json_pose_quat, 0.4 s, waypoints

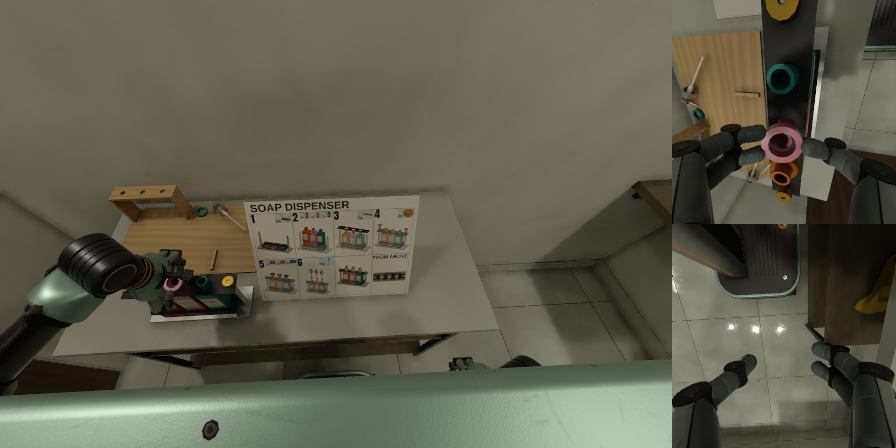R 129 -303 818, 0 0 -100, 100 0 0, 59, tips 0 -39 145, 12 38 146, -12 38 146. L 363 358 971, 25 11 -96, -97 5 -25, 33, tips 0 25 129, 12 -25 130, -12 -25 130. Base. Camera 122 -3 1545, 56 -3 -83, -5 -100 0
{"right": {"position": [0.129, -0.303, 0.818], "rotation": [0.002, 0.707, 0.707, 0.000], "gripper": 0.059, "thumb": [0.000, -0.039, 0.145], "index": [0.012, 0.038, 0.146], "middle": [-0.012, 0.038, 0.146]}, "left": {"position": [0.363, 0.358, 0.971], "rotation": [0.132, -0.689, 0.711, -0.047], "gripper": 0.033, "thumb": [0.000, 0.025, 0.129], "index": [0.012, -0.025, 0.130], "middle": [-0.012, -0.025, 0.130]}, "base": [0.000, 0.000, 0.000]}

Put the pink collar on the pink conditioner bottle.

{"right": {"gripper": 0.060, "index": [0.012, 0.039, 0.147], "middle": [-0.012, 0.039, 0.147]}, "left": {"position": [0.366, 0.359, 0.969], "gripper": 0.018, "thumb": [0.000, 0.020, 0.127], "index": [0.012, -0.021, 0.129], "middle": [-0.012, -0.020, 0.128]}}
